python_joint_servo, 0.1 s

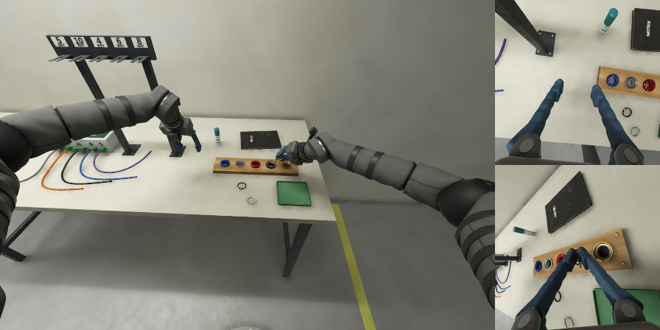R joints 72 33 -88 79 -129 41 -125, 744 -95 880, 60 41 -69, 2 -87 -50, 3. L joints 93 42 -101 81 -123 76 -158, 705 282 945, 38 0 -92, 0 -100 0, 60. Camera 102 5 1431, 72 5 -69, 7 -100 0
right.servo_j([1.261, 0.573, -1.534, 1.375, -2.259, 0.709, -2.187])
right.gripper.move(0.003)
left.servo_j([1.618, 0.732, -1.763, 1.413, -2.144, 1.319, -2.762])
left.gripper.move(0.060)

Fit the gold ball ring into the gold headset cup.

right.servo_j([1.235, 0.625, -1.510, 1.375, -2.257, 0.677, -2.151])
right.gripper.move(0.000)
left.servo_j([1.619, 0.731, -1.763, 1.412, -2.144, 1.320, -2.762])
